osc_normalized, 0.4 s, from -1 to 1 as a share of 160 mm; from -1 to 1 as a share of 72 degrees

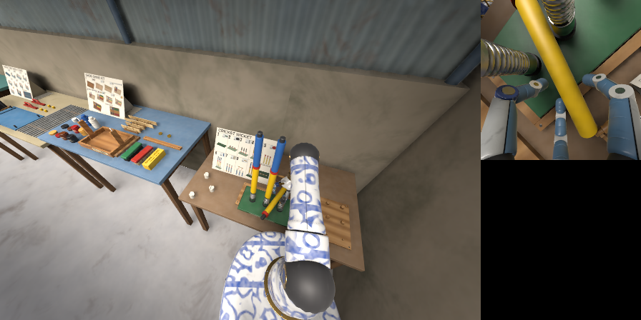R 508 -87 38, -25 25 -94, 96 -6 -28, 50, tips 0 -32 146, 40 24 147, -18 10 146. Base. Camera 19 153 918, 66 2 -75, 2 -100 0

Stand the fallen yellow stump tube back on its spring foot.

[0.000, 0.000, 0.000, 0.000, 0.000, 0.000, 0.44, 0.000, 0.022, 0.012, -0.027, -0.020, 0.000, 0.036, -0.019, 0.004, 0.000, 0.000, 0.000]
